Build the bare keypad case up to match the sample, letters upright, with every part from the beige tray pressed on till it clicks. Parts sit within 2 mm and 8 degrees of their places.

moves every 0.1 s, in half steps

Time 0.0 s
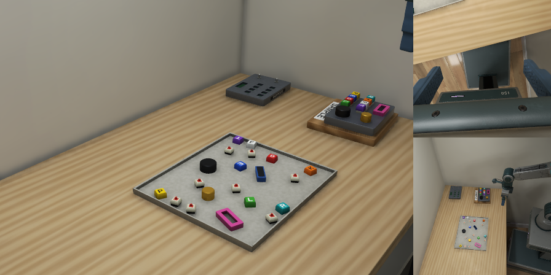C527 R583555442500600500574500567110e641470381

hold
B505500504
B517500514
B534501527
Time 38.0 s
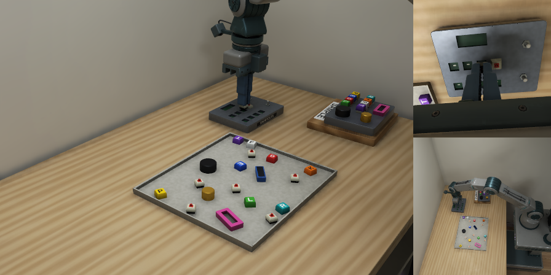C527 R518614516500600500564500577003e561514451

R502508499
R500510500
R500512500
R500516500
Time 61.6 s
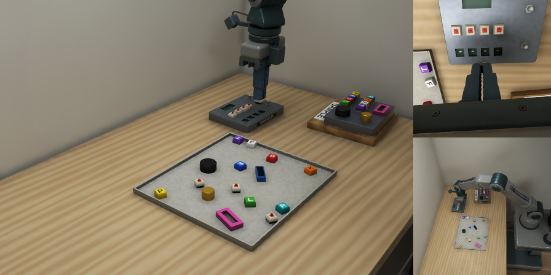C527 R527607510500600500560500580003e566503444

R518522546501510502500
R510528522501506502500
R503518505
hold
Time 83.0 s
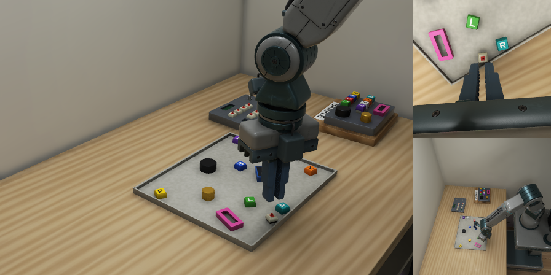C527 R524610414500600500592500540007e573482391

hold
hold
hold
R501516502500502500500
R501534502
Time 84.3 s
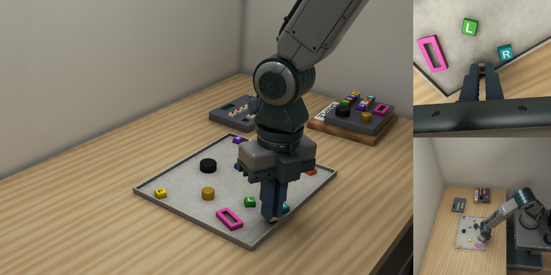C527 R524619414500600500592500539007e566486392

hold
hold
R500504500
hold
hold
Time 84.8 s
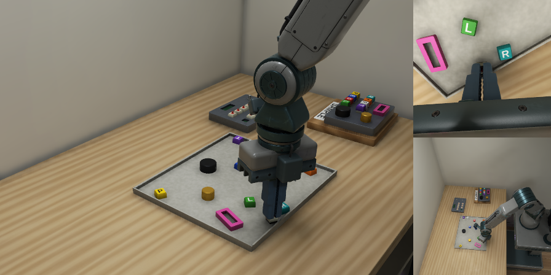C527 R524618414500600500592500539003e566486392

R499478503500498500500
R499454510500496500500
R497438540500492500500
R497442572500486500500
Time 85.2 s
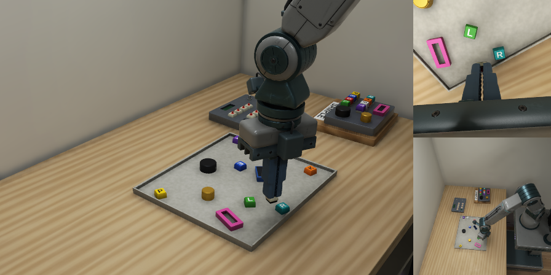C527 R524609420500600500590500544003e572483393

R494462597500484500500
R496484608500484500500
R494498611500484500500
R494500611500484500500
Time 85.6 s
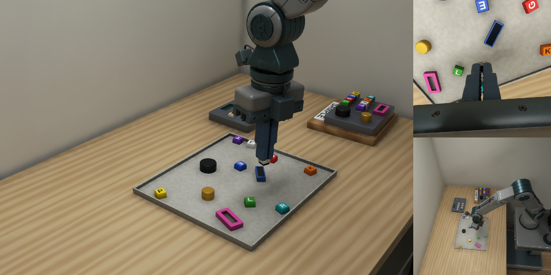C527 R522606442500600500584500554003e571483404

R494500611500484500500
R494500611500484500500
R494500611500484500500
R494500611500484500500
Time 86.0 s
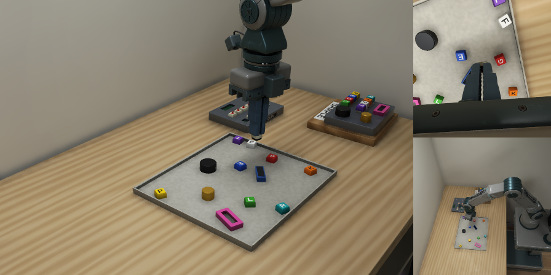C527 R521605465500600499577500563003e567488416

R494500611501484502500e480534556
R494502611501484502500e481536558
R495500609503484501500
R495502606502484499500
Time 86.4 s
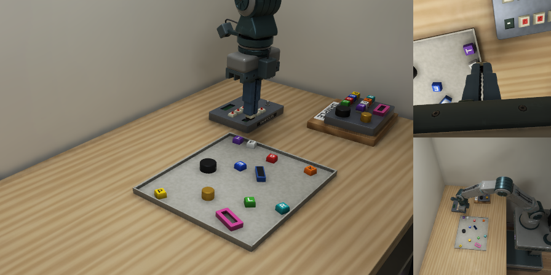C527 R520606488500600500569500572003e563496429

R496508593500486500500
R497516576501488502500
R497524547501492502500
R498526523501496502500
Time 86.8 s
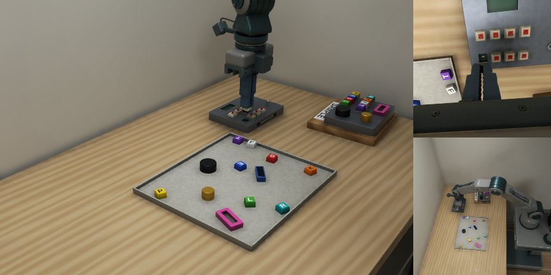C527 R519609502500600500564500577003e561504440

R499518506
R500506500
hold
hold
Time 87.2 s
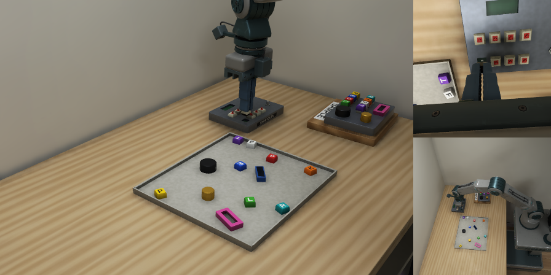C527 R519611502500600500563500577003e560505441

R500510500500498500500
R500518500
R498518501
R498512501
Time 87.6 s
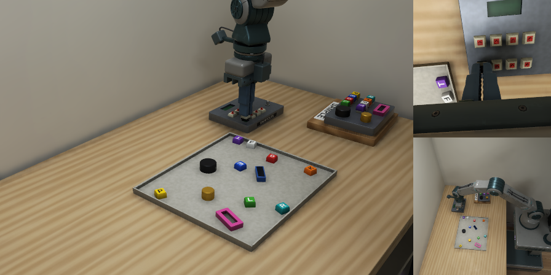C527 R518614502500600500563500578003e560507442

R500508500
R502510499
R500514500
R500518500
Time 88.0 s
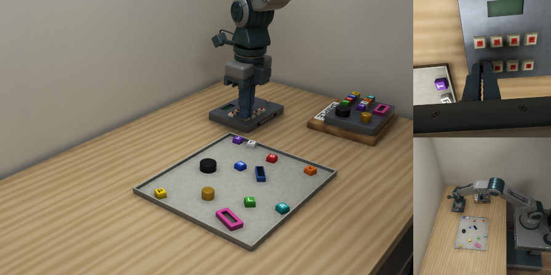C527 R519615502500600500563500578003e559507443

R500522500
R500526500
R500526500
R500524500
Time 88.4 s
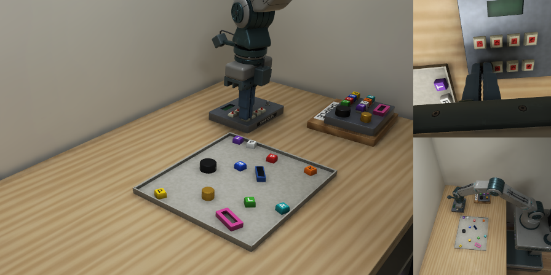C527 R519616502499600500563500578003e559508443

R500512500
R500498500
R500496500
hold
hold
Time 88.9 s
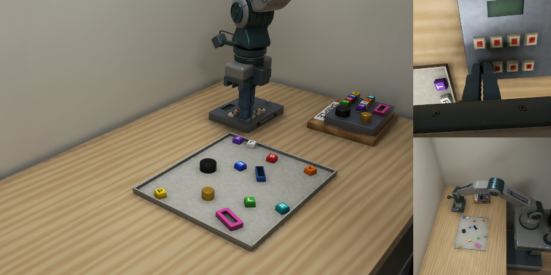C527 R519616502500600500563500578003e559507443

R498496501500500500510
R498496501500500500506
hold
R502500499
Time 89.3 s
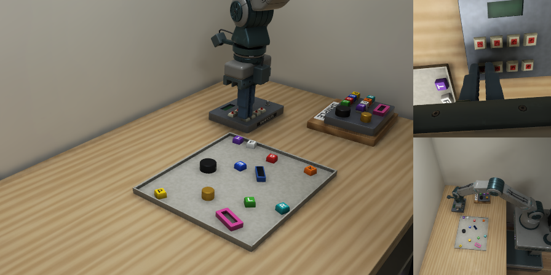C527 R518615502500600500563500578007e559507443

hold
hold
hold
R500480493500504500500
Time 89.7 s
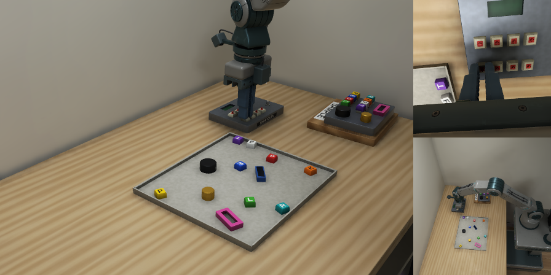C527 R519615502500600500563500578007e559507442

R501460483500512500517
R503462457500522500500
R505482435500530500500
R506494422499534498500
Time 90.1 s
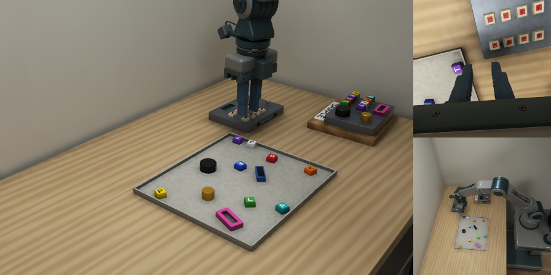C527 R519609492500600500575500566024e561501435

R507496419499536498500
R507498419500536500500
R505500420500536500500
R505500420499536498500
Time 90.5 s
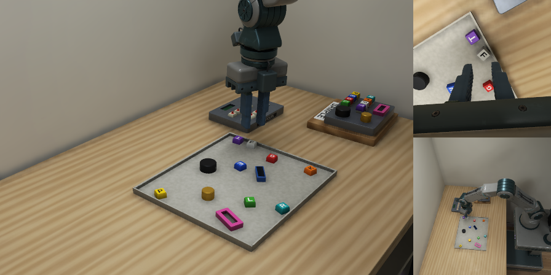C527 R521609475500600500590500544024e562494424

R505500420499536498500
R505500420500536500500
R507500419500536500500e505482442
R506504425500534500500
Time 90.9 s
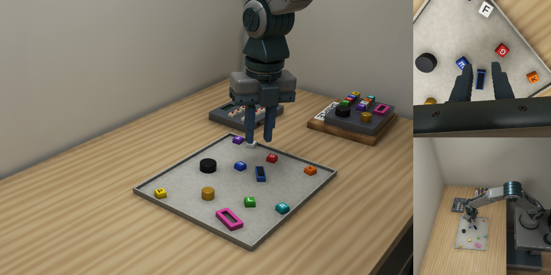C527 R522609458500600500598500519024e563490412

R506508432500532500500
R504516452500524500500
R503520472499516498500
R500516488499508498500
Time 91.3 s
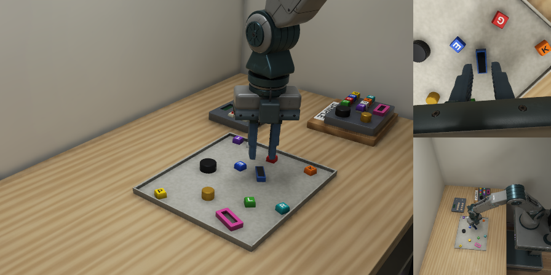C527 R523612449500600500600500503024e563489405

R499506496
hold
hold
R500514500
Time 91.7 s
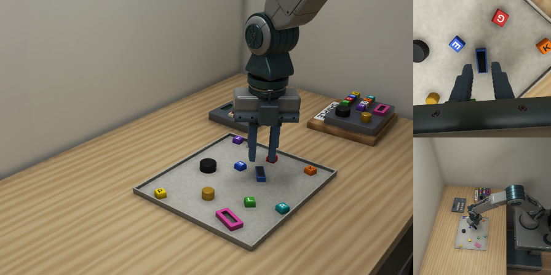C527 R523612449500600500600500503024e562489405

R500528500500502500500
R500532500
R500528500
R502518499
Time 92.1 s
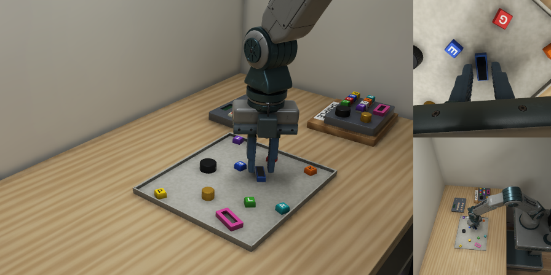C527 R523619449500600500600500502024e559492407

R500512500
hold
hold
R500500500500500500475
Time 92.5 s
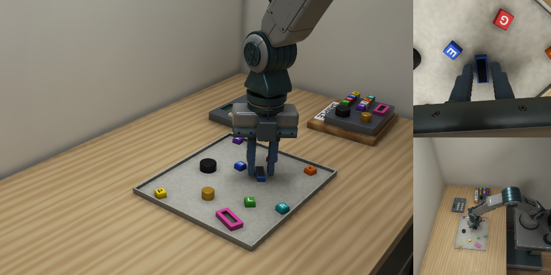C527 R523620449500600500600500502024e558493407

hold
hold
hold
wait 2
R499476503500504500500
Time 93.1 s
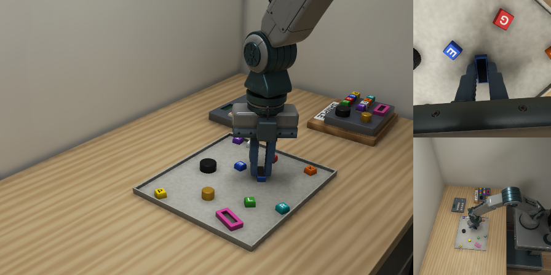C527 R523619449500600500600500502015e558493407

R499452510500508500500
R495440537501514502500
R489446567500520500500
R483464590500526500500
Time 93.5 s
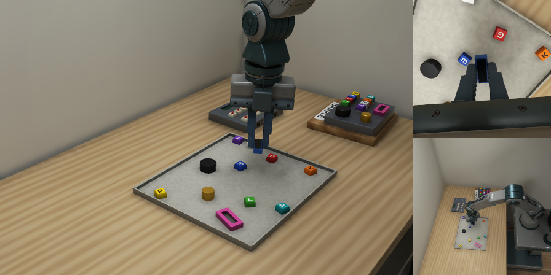C527 R521608459500600500599500490015e562490407

R482484600500528500500
R481498603500528500500
R482500605500526500500
R482502605500526500500
